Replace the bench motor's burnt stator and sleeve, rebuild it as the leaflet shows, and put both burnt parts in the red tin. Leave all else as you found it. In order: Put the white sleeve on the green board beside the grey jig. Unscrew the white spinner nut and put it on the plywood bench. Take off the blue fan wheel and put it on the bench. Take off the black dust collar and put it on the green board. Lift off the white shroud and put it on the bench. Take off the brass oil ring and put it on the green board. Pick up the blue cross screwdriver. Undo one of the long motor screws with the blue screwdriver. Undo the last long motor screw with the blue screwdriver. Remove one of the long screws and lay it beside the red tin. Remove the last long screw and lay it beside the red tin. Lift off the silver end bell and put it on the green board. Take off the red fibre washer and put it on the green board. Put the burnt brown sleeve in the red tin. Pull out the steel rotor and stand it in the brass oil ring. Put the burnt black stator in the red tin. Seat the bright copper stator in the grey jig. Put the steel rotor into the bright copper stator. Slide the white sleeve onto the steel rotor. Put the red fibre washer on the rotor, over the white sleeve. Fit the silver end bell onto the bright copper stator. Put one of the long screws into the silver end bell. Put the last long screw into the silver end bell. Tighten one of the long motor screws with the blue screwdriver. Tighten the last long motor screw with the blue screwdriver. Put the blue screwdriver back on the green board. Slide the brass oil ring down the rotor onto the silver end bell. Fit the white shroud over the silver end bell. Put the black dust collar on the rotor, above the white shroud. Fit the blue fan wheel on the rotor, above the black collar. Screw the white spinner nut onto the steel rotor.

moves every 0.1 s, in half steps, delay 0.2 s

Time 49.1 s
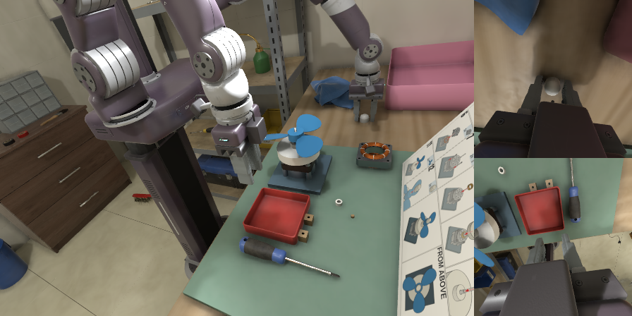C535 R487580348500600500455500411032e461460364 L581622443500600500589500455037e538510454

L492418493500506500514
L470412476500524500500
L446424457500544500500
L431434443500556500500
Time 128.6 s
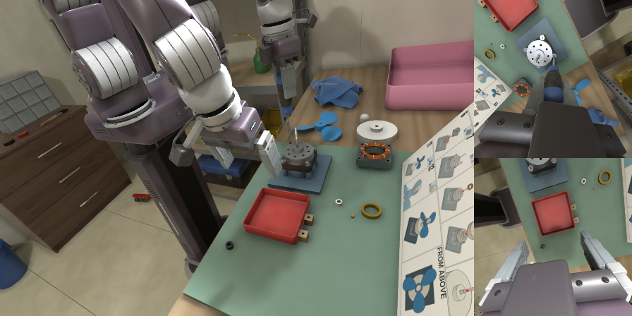C535 R488572344514597522585500447094e451462361 L516565400500600499458501591029e487459441

L492504509502384499500
L491504508502384499500
L490504506500384500500
L490504506501384502500
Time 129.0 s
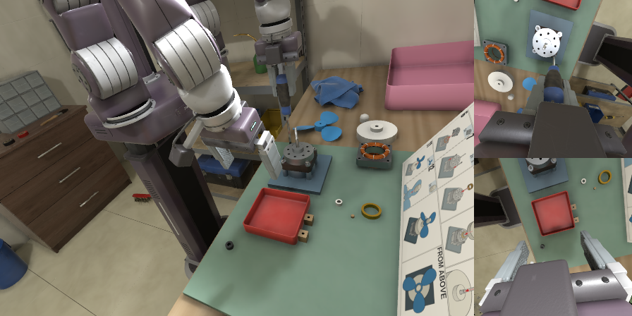C535 R488572344514597522585500447094e451462361 L514565401500600500405500530029e486459442

L490504503501384502500
L491504500501384502500
L490504499501384502500
L492504498501384502500
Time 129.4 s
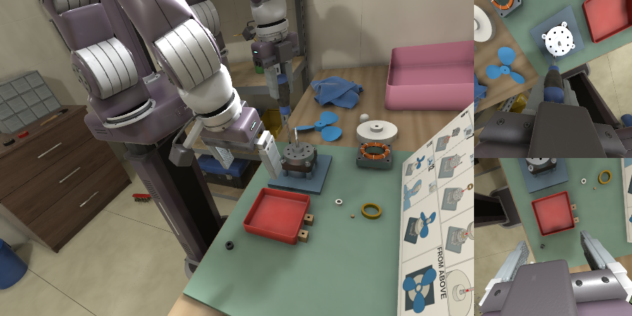C535 R488572344514597522585500447094e451462361 L513565401500600500414500449029e485458442

L494504497501384502500
L495504496498384501500
L495504496498384501500
L500504496498384501500
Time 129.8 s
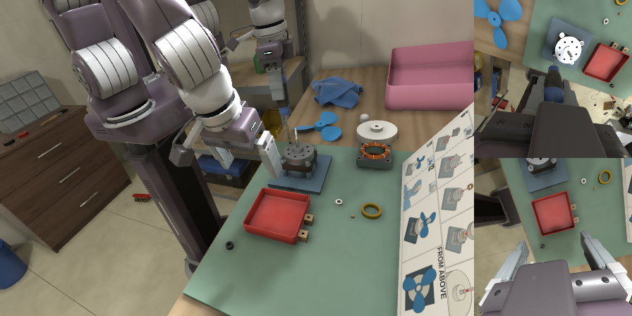C535 R488572344514597522585500447094e451462361 L511565399500600500481500402029e485458441

L502504495499384503500
L502504496500386500500
L502500496500394500500
L502486499500436500500
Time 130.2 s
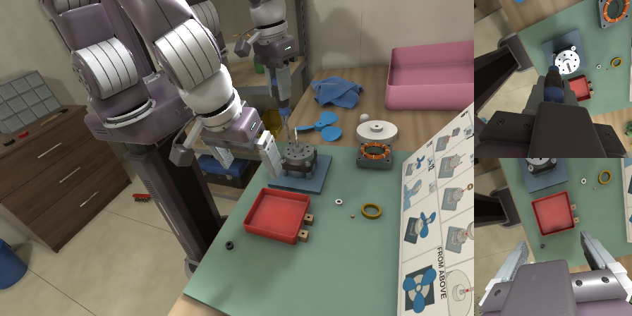C535 R489572344514597522585500447094e451462361 L512565397500600500568500426029e485459440

L499472503500490500500
L495474507500552500500
L493486508500596500500
L494496510500616500500
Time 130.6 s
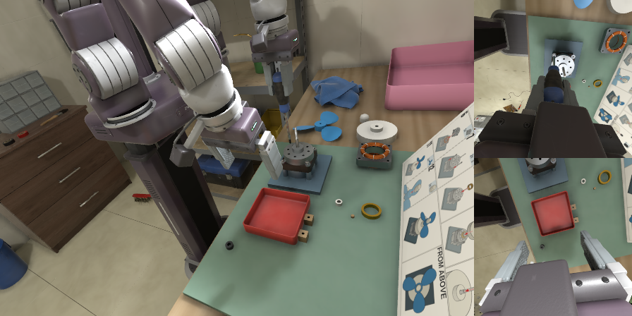C535 R489573344514597522585500447094e451462361 L512562397500600500581500442029e485458441

L496498509498618501500
L499498510500620500500
L501498511500620500500
L501498511500618500500
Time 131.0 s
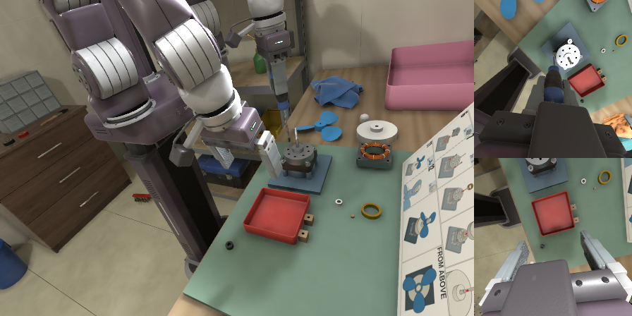C535 R489572344514597522585500447094e451462361 L511561399500600500500500400029e484457443

L503498510500620500500
L505498509500620500500
L507498508500622500500
L507498505502620499500
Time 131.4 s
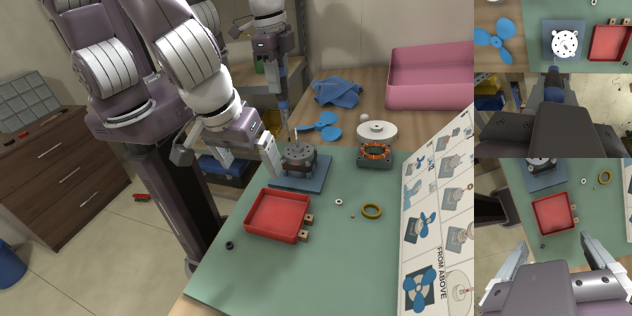C535 R489572344514597522585500447094e451462361 L512561400500600500431500428029e484456443

L508498502502620499500
L507498501500620500500
L507498501497620499500
L506498499497620499500
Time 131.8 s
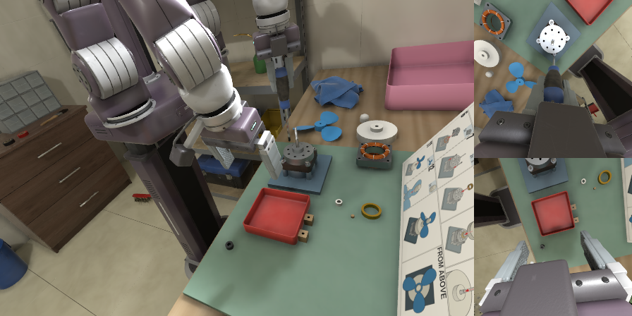C535 R489572344514597522585500447094e451462361 L514561401500600501402500518029e485457443

L504498495500620500500
L503498494500620500500
L501500493499620498500
L499498494499620498500
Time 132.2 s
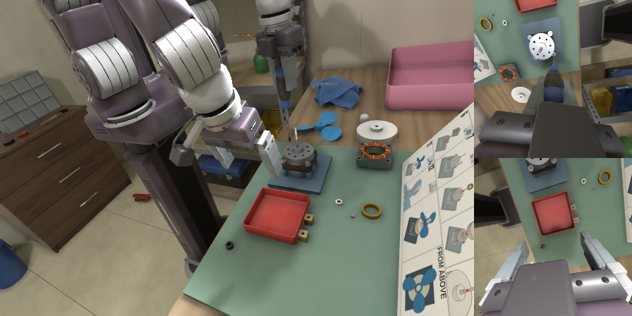C535 R489572344514597522585500447094e451462361 L516561400500600501451499587029e486457442

L497498495500622500500
L497498495500620500500
L494498494498610501500
L496498498498570501500
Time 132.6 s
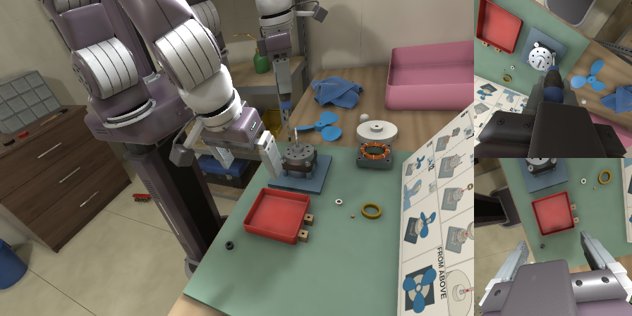C535 R489572344514597522585500447094e451462361 L515561398500600500526499597029e486458441

L498498501500528500500
hold
hold
L497516502
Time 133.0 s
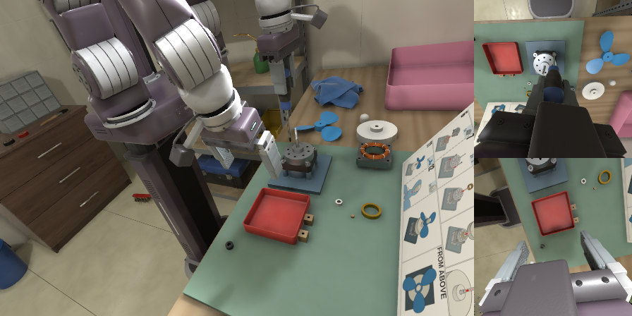C535 R489572344514597522585500447094e451462361 L515561397500600500563500577029e486458441

L497530502500498500500
L500524504500478500500
L503506505498460501500
L500504504500468500500
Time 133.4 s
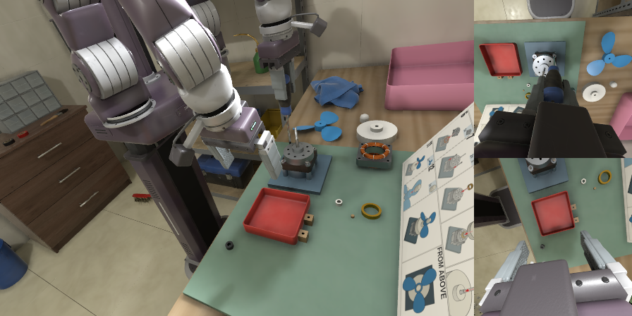C535 R489572344514597522585500447094e451462361 L515565397500600500562500579029e487459439

L498504504500486500500
hold
hold
L499504507500452500500
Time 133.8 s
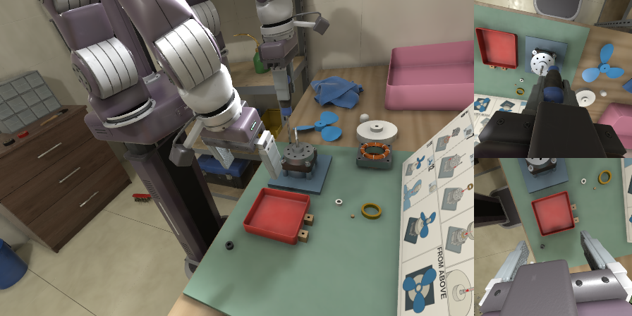C535 R488572344514597522585500447094e451462361 L515565397500600500546500589029e487460439

L501504511500406500500
L501504513500386500500
L498504513500382500500
L498504513500382500500
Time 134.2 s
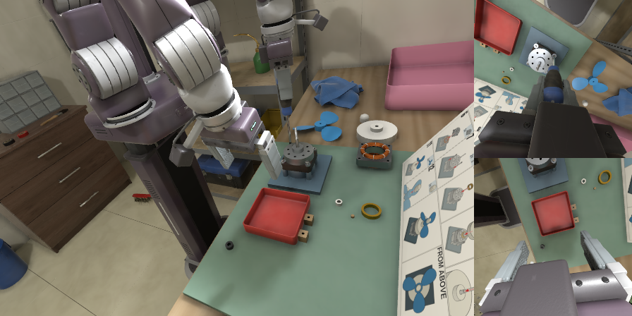C535 R488572344514597522585500447094e451462361 L516565399500600499495501600029e487459440

L495504512501382502500
L494504510501382502500
L492504509503382501500
L491504508503382501500
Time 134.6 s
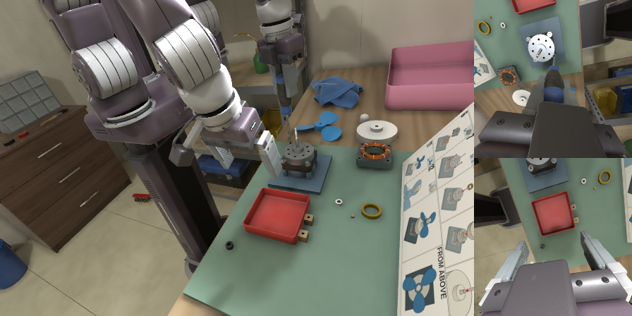C535 R488572344514597522585500447094e451462361 L515565400500600499428501570029e487459441

L488504507501382502500
L490504506501384502500
L489504504501384502500
L489504501501382502500
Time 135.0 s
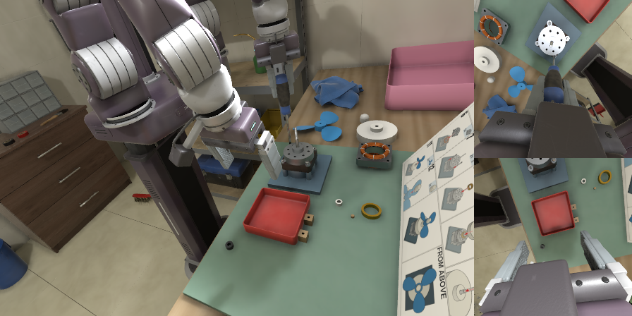C535 R488572344514597522585500447094e451462361 L513565401501600500402501481029e485458442

L491504500501382502500
L492504498499384503500
L492504498499384503500
L494504497498382501500
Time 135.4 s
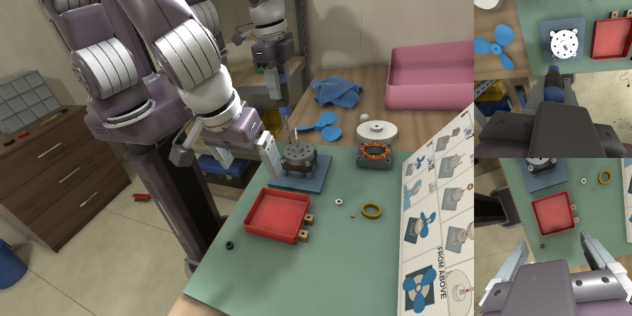C535 R488572344514597522585500447094e451462361 L512565400501600500440501420029e485458441

L497504495498382501500
L499504494499382503500
L502504495499384503500
L502504496498384501500
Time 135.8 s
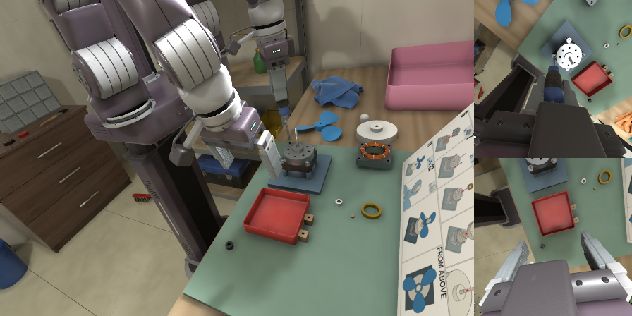C535 R488572344514597522585500447094e451462361 L511565399501600500521500402029e485458441

L502500496500392500500
L502486499500434500500
L499472503500490500500
L497474506498552501500
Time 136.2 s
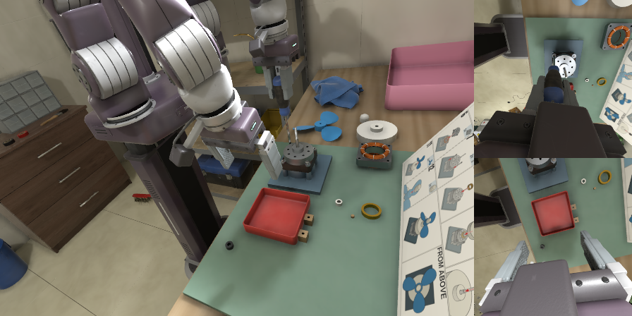C535 R489573344514597522585500447094e451462361 L512565397500600500584500445029e486459439

L493488508500596500500
L494496510500616500500
L497498511500618500500
L499498510500620500500
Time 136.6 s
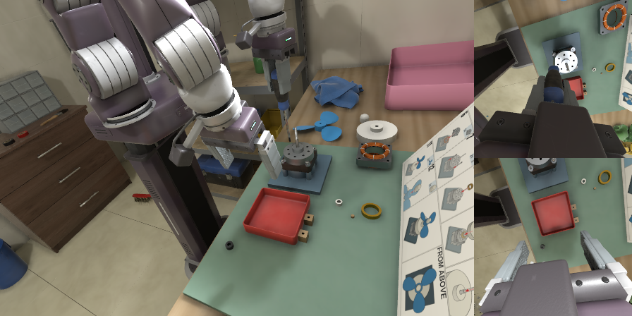C535 R488572344514597522585500447094e451462361 L511561398500600500543500410029e484457442

L500498512500620500500
L501498511500618500500
L503498510500620500500
L505498509502620499500
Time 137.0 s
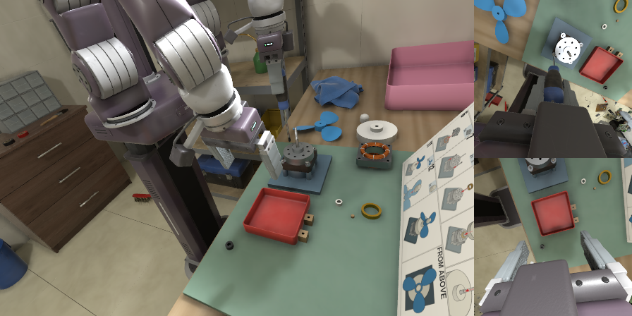C535 R489572344514597522585500447094e451462361 L512561400500600500458500409029e484456443

L507498508502620499500
L507498505500618500500
L508498502500620500500
L507498501500620500500
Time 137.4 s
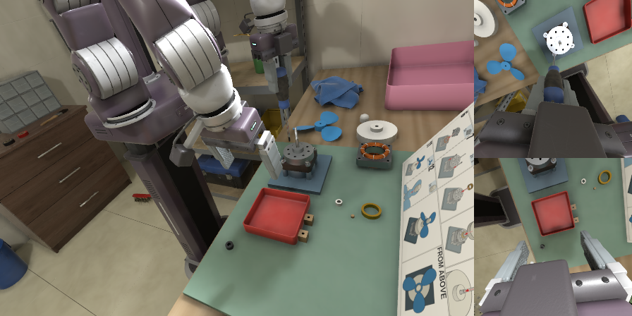C535 R489572344514597522585500447094e451462361 L513561401500600501407500464029e484456443

L506498499500620500500
L505498497500620500500
L505498497499620498500
L504498495499620498500
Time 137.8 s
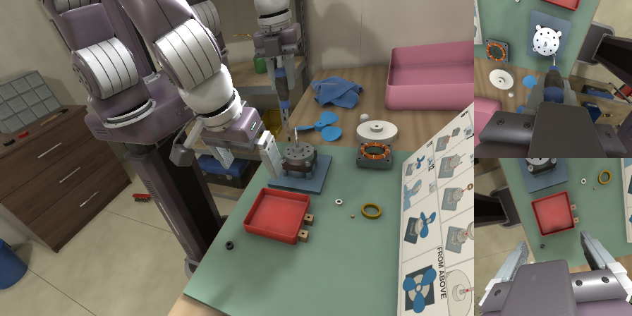C535 R489572344514597522585500447094e451462361 L515561400500600501413500549029e485457443

L502498495500620500500
L499498494500620500500
L498498492498620501500
L496498493498620501500
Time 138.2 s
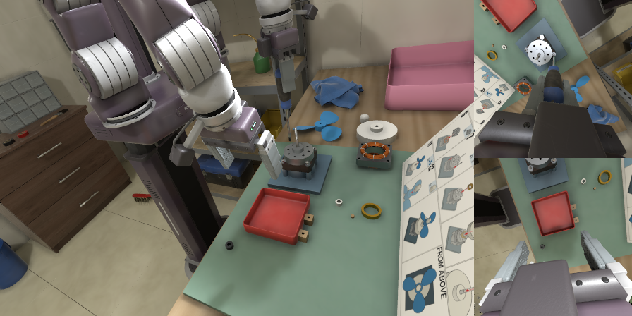C535 R489572344514597522585500447094e451462361 L516561399500600501482499598029e486457442

L494498494498612501500
L496498498500572500500
L498498501500528500500
hold
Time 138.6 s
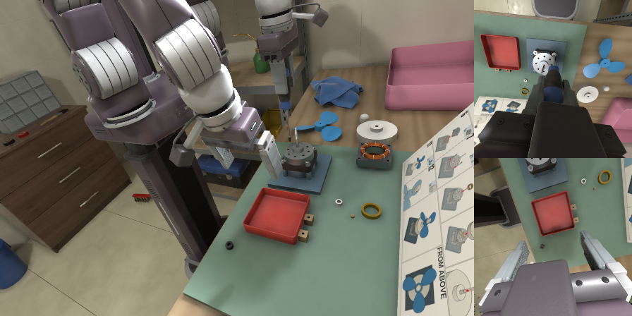C535 R489572344514597522585500447094e451462361 L515561397500600500559500581029e486458441

hold
L498516504
L498532504500496500500
L499526503500478500500
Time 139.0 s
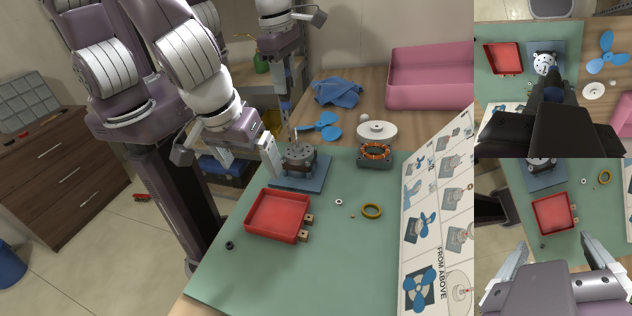C535 R489572344514597522585500447094e451462361 L515561397500600500563500577029e486458441

L500508504500460500500
L500504504500468500500
hold
L498504504500496500500
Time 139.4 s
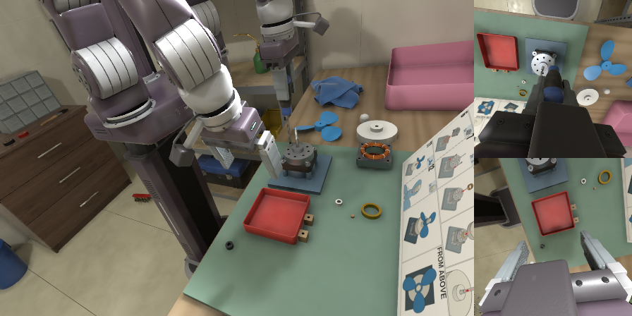C535 R489572344514597522585500447094e451462361 L515565397500600500547500588029e487459439

L498504504
hold
L500504504500492500500
L499504507500454500500
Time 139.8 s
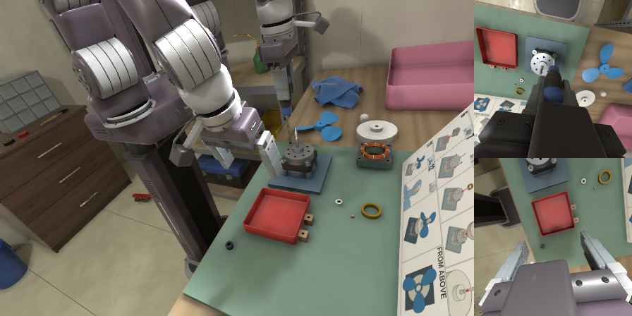C535 R488572344514597522585500447094e451462361 L515565397500600500546500589029e487459439

L501504511500410500500
L501504513500388500500
L498504513500384500500
L495504512502382499500
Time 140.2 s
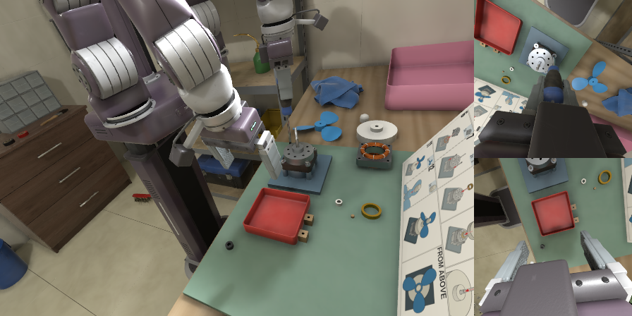C535 R488572344514597522585500447094e451462361 L516565398500600500505500600029e487459440

L495504512503384501500
L495504512501382502500
L493504511501382502500
L489504509501382502500
